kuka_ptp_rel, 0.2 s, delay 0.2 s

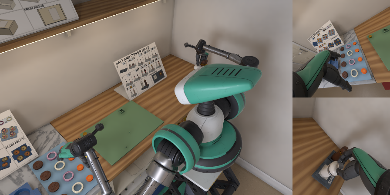R joints 13 99 -5 94 63 -84 79, 435 -615 186, 0 0 -100, 27 -96 0, 17, tips 15 31 124, 24 62 124, 6 63 125, -9 40 60, -21 40 55. L joints -3 55 55 126 63 -108 16, 342 480 239, 0 0 -100, -96 -26 0, 96, tips 15 12 123, 21 -106 124, 4 -106 125, -13 -107 122, -28 -104 102. Torso joints 265. Base. Camera -231 654 1037, 52 -55 -65, -73 -69 0

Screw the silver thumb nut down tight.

R: PTP_REL {A1 -6.04, A2 3.78, A3 2.92, A4 -2.75, A5 3.91, A6 -1.36, A7 6.36}
R: GRIP(1.7)
R: SET_thumb({thumb_x -0.1, thumb_y -0.9, thumb_z 0.5})
R: SET_little({little_x -0.4, little_y 0.8, little_z -1.0})
L: PTP_REL {A1 0.04, A2 0.04, A3 0.04, A4 0.19, A5 0.06, A6 -0.12, A7 0.15}
